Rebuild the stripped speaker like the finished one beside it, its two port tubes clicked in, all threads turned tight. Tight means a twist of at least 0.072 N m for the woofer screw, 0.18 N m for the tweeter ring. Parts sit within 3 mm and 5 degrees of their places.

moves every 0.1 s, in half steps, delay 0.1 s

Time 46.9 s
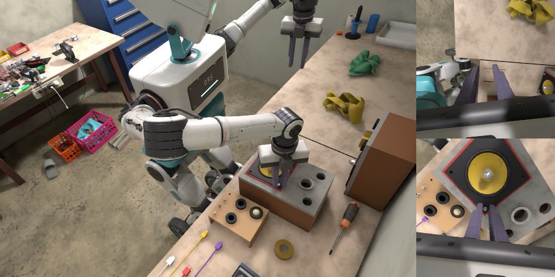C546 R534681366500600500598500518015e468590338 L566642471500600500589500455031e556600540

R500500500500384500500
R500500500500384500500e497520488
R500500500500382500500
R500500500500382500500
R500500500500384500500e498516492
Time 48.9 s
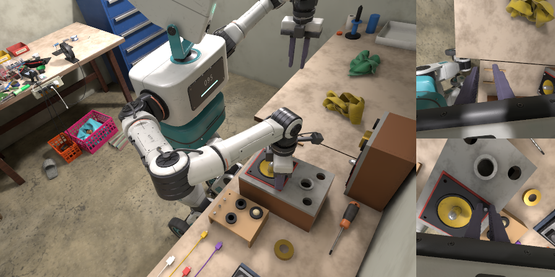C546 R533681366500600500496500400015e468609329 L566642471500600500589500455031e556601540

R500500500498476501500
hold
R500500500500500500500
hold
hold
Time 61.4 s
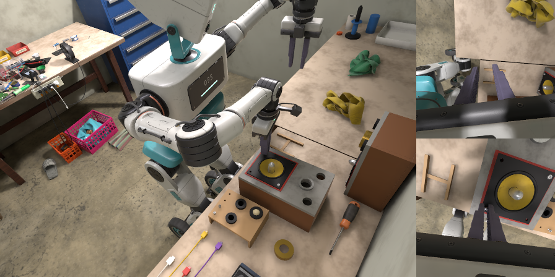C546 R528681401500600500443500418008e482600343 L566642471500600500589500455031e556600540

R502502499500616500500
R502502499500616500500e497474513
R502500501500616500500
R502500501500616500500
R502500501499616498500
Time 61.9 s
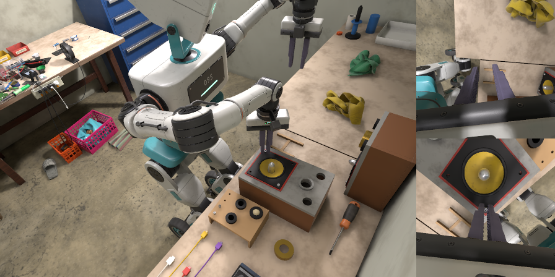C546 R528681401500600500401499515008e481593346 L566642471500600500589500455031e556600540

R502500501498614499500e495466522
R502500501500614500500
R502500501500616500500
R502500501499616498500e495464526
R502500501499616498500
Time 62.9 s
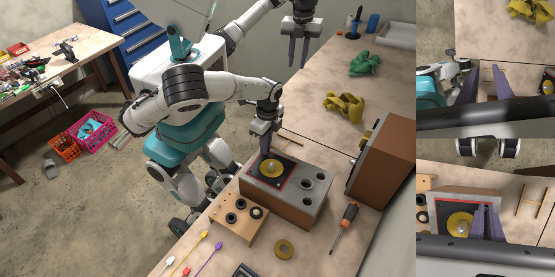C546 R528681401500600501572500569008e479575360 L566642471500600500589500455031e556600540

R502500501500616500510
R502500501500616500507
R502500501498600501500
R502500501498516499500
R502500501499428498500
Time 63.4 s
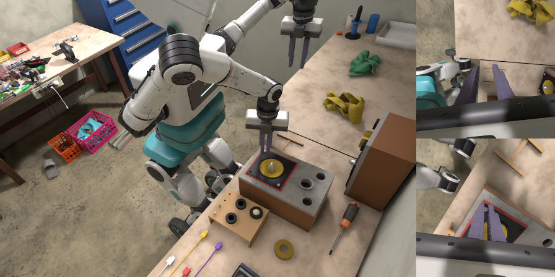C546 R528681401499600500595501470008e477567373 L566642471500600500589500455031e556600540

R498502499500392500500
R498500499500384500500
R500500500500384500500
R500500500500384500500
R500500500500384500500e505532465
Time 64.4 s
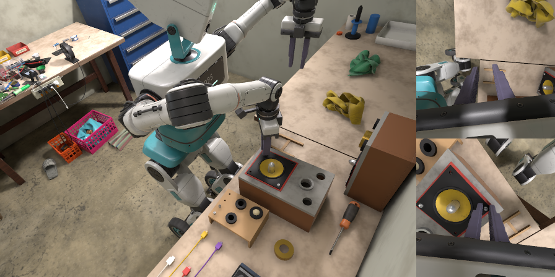C546 R528681401500600500484500599015e480584352 L566642471500600500589500455031e556600540

R500502500500386500500
R500502500500384500500e507530486
R500500500500384500500
R500500500500384500500
R498500501500384500500e506524490
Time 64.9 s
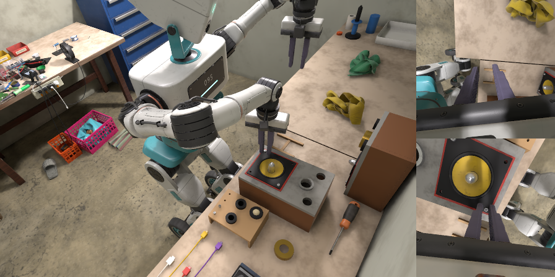C546 R528681401500600500404500530015e481592347 L566642471500600500589500455031e556600540

R500500500500384500500
R501500502500384500500
R500502500498386501500
R500500500498386501500e503518495
R500500500500384500500
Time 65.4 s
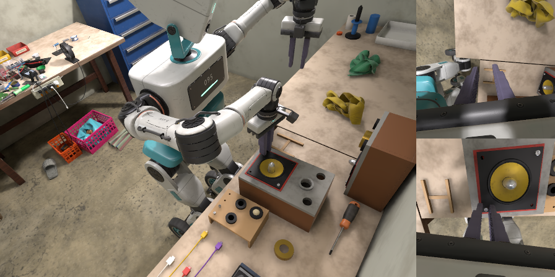C546 R528681401500600500431500427015e482600344 L566642471500600500589500455031e556600540

R500500500501384502500
R500500500500384500500e503516497
R500500500500384500500
R500500500500392500485
R500500500500434500500
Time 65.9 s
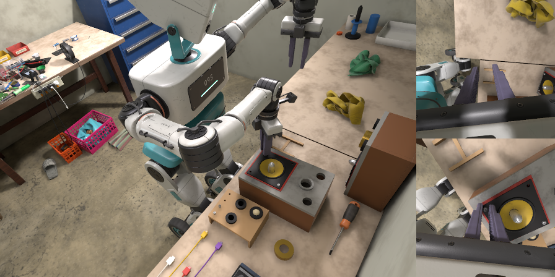C546 R528681402500600500535500406015e483605342 L566642471500600500589500455031e556601540

R500500500500478500500
hold
hold
hold
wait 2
R500502500500550500500
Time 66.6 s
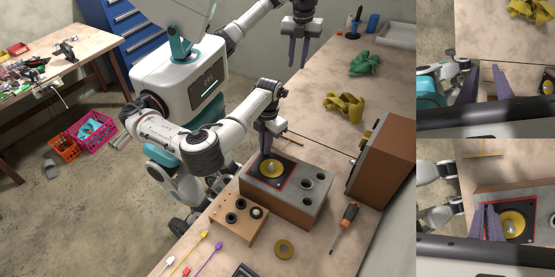C546 R528681402500600500561500421008e483607342 L566642471500600500589500455031e556601540

R500502500500600500500e500480506
R500500500498614501500
R500500500500614500500
R500500500500616500500e498478509
R500500500500616500500
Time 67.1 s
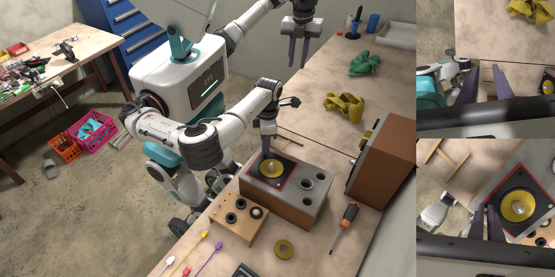C546 R528681401500600500483500401008e483603343 L566642471500600500589500455031e556600540

R501500502500616500500
R501500502500614500500e496476507
R501500502500614500500
R501500502500616500500
R501500502500616500500e497472513
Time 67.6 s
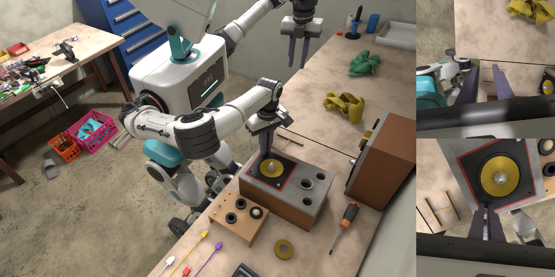C546 R528681401500600500404500471008e482596345 L566642471500600500589500455031e556600540

R501500502500616500500
R503500503499616498500
R503500503499616498500e494470518
R502500501499616498500
R502500501499614498500
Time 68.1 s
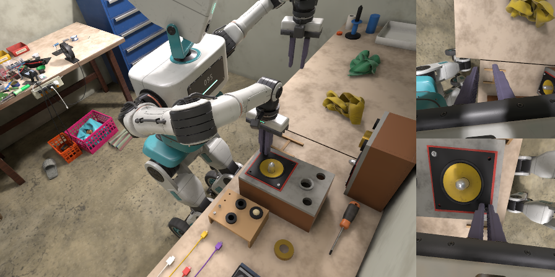C546 R528681401499600500432500573008e481589349 L566642471500600500589500455031e556600540

R502500501499614498500e494466524
R502500501499616498500
R504500501499616498500
R504500501499616498500e495462535
R504500501499616498500
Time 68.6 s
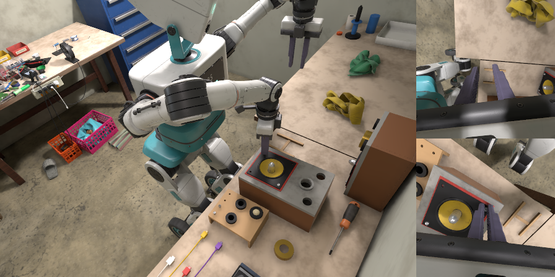C546 R528681402499600500535500594008e479580355 L566642471500600500589500455031e556601540

R504500499500614500500
R502500499500614500500
R502500499498616499510e491462554
R502500499498616501507
R502500499498600501500
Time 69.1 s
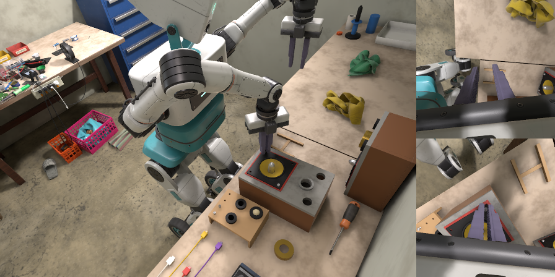C546 R528681402500600501600500510008e478571366 L566642471500600500589500455031e556600540

R502500499498516501500
R500500500500428500500
R499500498500390500500
R499500498500384500500
R500500500500384500500
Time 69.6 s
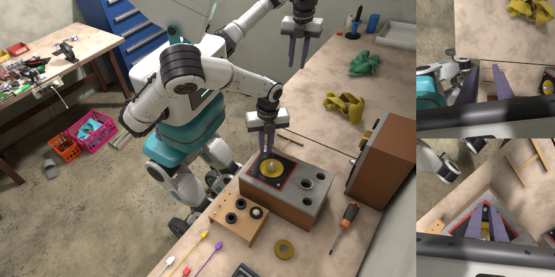C546 R528681401500600500599500517015e478571366 L566642471500600500589500455031e556600540

R500500500500386500500
R500500500500386500500e505530465
R500500500502384499500
R500500500502384499500
R500502500500386500500
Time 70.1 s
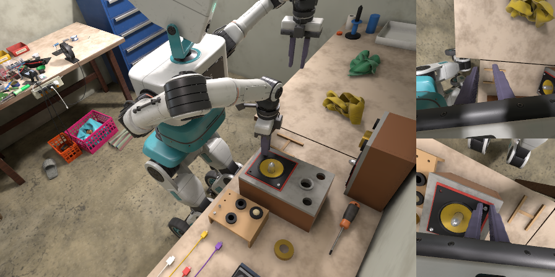C546 R528681402500600500528500596015e480581355 L566642471500600500589500455031e556600540

R500502500500386500500e506528482
R500500500500384500500
R500498500500384500500
R500500500500384500500
R500502500500384500500e505526486
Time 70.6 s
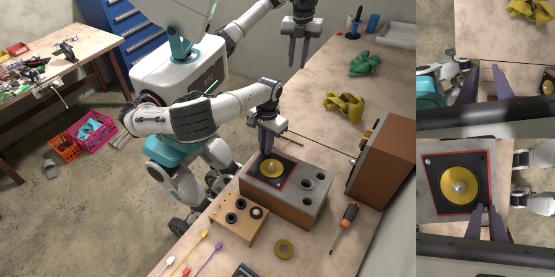C546 R528681402500600500426500568015e481590348 L566642471500600500589500455031e556600540

R501500502500384500500
R501500502500386500500
R499500498500386500500
R499500498501384502500e502520491
R500500500501384502500
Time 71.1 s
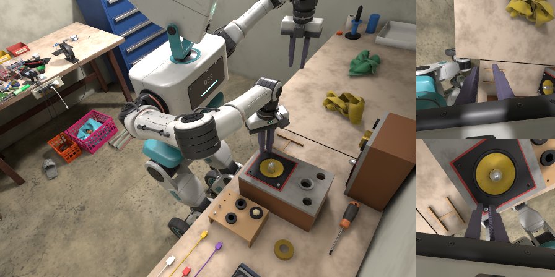C546 R528681401500600500407500464015e482598344 L566642471500600500589500455031e556600540

R501500502500384500500
R501500502500384500500
R498502501500384500500e503516495
R500502500500384500500
R500500500500386500500
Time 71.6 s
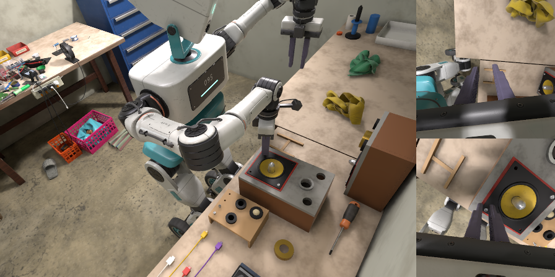C546 R528681402500600500491500400015e483604342 L566642471500600500589500455031e556600540

R500500500500394500485
R500500500500434500500
R500500500500478500500
hold
hold
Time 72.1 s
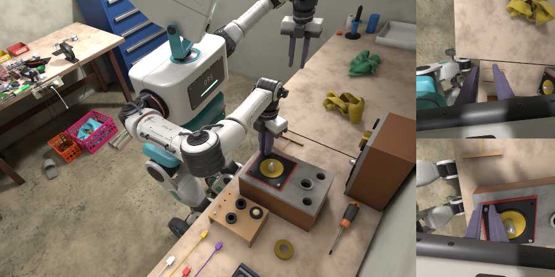C546 R528681402500600500560500420015e484608342 L566642471500600500589500455031e556600540

R500500500500500500500
hold
hold
R500500500500548500500e496486501
R500500500500598500500
R500500500500614500500
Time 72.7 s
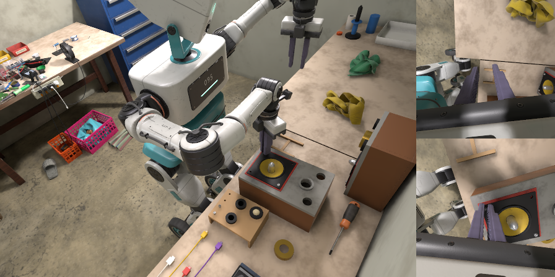C546 R528681402500600500538500407008e483606342 L566642471500600500589500455031e556600540

R500500500500616500500e498478507
R500500500500616500500
R500500500500616500500
R501500502500616500500e498476509
R501500502500616500500
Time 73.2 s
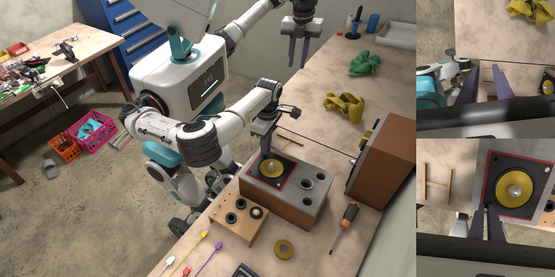C546 R528681401500600500434500425008e482601343 L566642471500600500589500455031e556600540

R501500502500616500500
R501500502500614500500e497474511
R501500502500614500500
R501500504500616500500
R503500503500616500500
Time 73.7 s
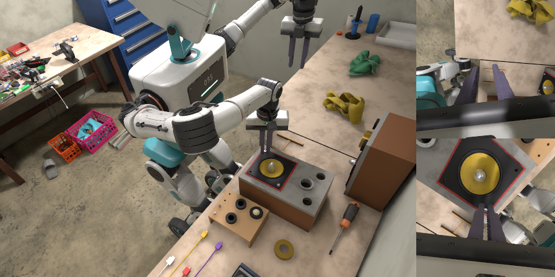C546 R528681401500600500403500526008e482594346 L566642471500600500589500455031e556600540

R503500503499616498500e494468518
R503500503499616498500
R502500501499616498500
R502498501501616498500e493466522
R504498501499614498500
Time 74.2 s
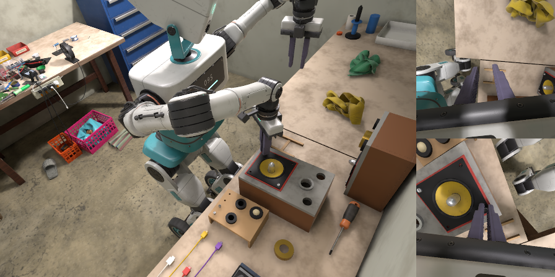C546 R528681401499600500481500598008e481587351 L566642471500600500589500455031e556600540

R504498501499614498500
R504498501499616498500e494464533
R504498501499616498500
R504498499499616498500
R504498499500616500500
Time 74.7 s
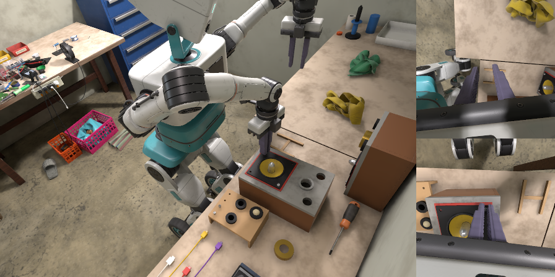C546 R528681402500600500579500561008e479577358 L566642471500600500589500455031e556600540

R502498499498616501510e493462552
R502498499498616501507
R502498499498598501500
R502498499498516499500
R502498499499430498500
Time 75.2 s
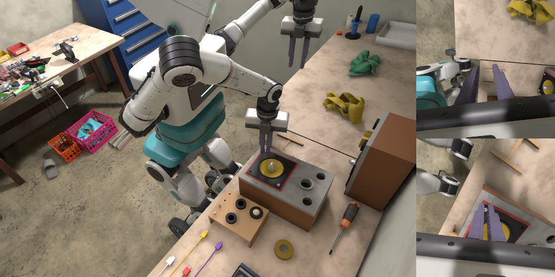C546 R528681402500600500595500470011e477568371 L566642471500600500589500455031e556600540

R498500499500390500500
R498502499500384500500
R500500500500384500500
R500500500500384500500
R500500500500386500500
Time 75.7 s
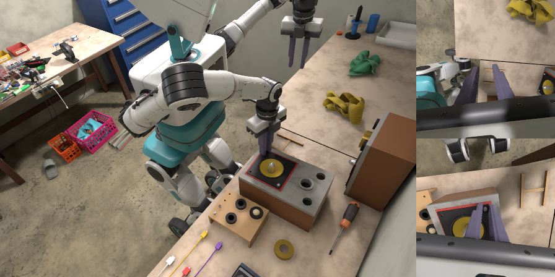C546 R528681402500600500574500567015e478576360 L566642471500600500589500455031e556600540

R500500500500386500500
R500500500500384500500e506530476
R500502500500384500500
R500502500500384500500
R500500500500384500500
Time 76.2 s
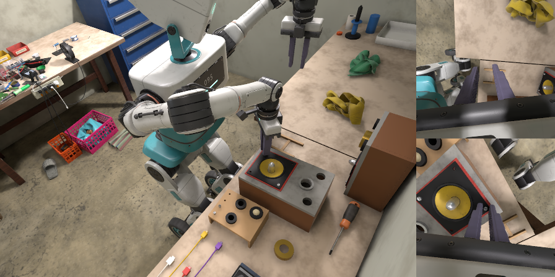C546 R528681402500600500473500596015e480585351 L566642471500600500589500455031e556600540

R500500500500386500500e504526484
R500500500500386500500
R500500500500384500500
R500500500500384500500
R500500500500384500500e504522491
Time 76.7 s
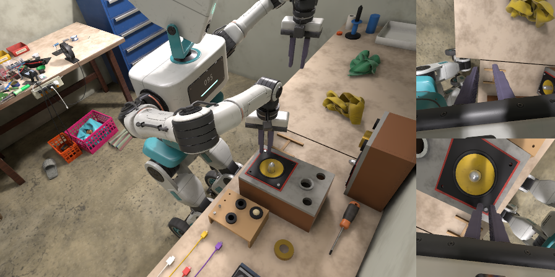C546 R528681402500600500402500519015e482594346 L566642471500600500589500455031e556600540

R500500500500384500500
R500500500500384500500
R501502502501386502500e505522495
R500502500500386500500
R500500500500384500500
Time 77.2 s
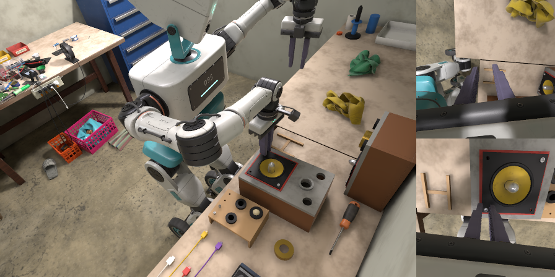C546 R528681402500600500439500420015e482601343 L566642471500600500589500455031e556600540

R500500500500384500500
R500500500500384500500e503514497
R500500500500384500500
R500500500498392501485
R500500500500434500500
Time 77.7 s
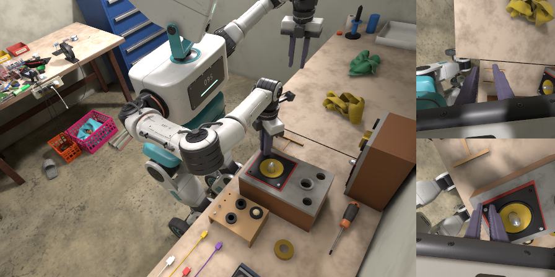C546 R528681401500600500544500410015e483606342 L566642471500600500589500455031e556600540

R500500500500478500500
hold
hold
hold
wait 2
R500500500500550500500
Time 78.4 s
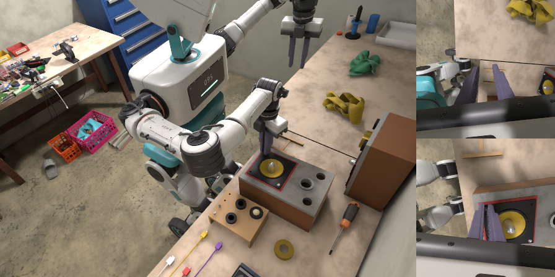C546 R528681402500600500561500420008e484608341 L566642471500600500589500455031e556600540

R500500500500600500500e497480505
R500500500500614500500
R500500500500614500500
R500500500500614500500
R500500500498616501500e498474509
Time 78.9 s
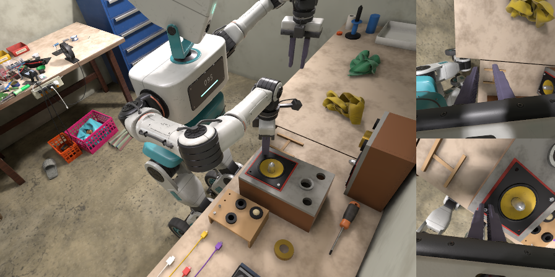C546 R528681401500600500473500404008e483604342 L566642471500600500589500455031e556600540

R501500502498616501500
R501500502500616500500
R501500502502616499500e496476509
R501500502499616498500
R501500502499616498500
